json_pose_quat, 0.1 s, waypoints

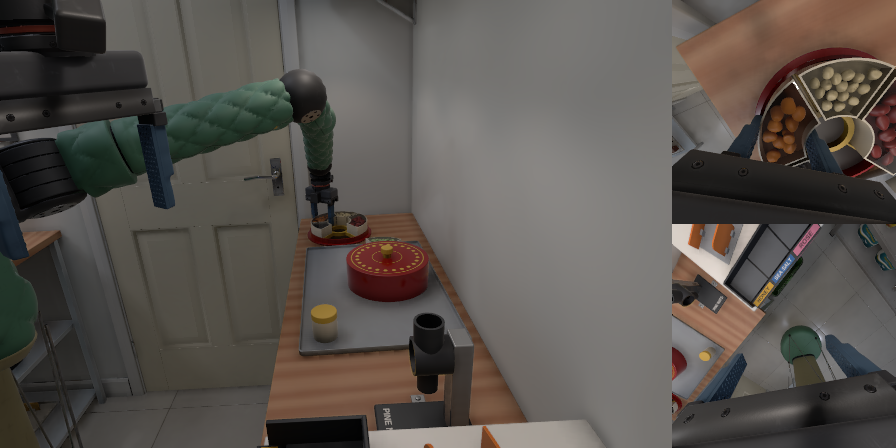R 637 79 1307, 0 0 -100, 0 -100 0, 110. L 111 1070 882, 0 0 -100, 100 0 0, 58. Base. Camera 983 -77 1411, -54 76 -35, 82 56 -5
{"right": {"position": [0.637, 0.079, 1.307], "rotation": [0.001, 1.000, 0.000, -0.001], "gripper": 0.110}, "left": {"position": [0.111, 1.070, 0.882], "rotation": [0.001, -0.708, -0.706, 0.001], "gripper": 0.058}, "base": [0.000, 0.000, 0.000]}

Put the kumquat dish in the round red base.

{"right": {"position": [0.637, 0.080, 1.306]}, "left": {"position": [0.111, 1.071, 0.882], "rotation": [0.001, -0.708, -0.706, 0.002], "gripper": 0.072}, "base": [0.001, -0.001, -0.001]}
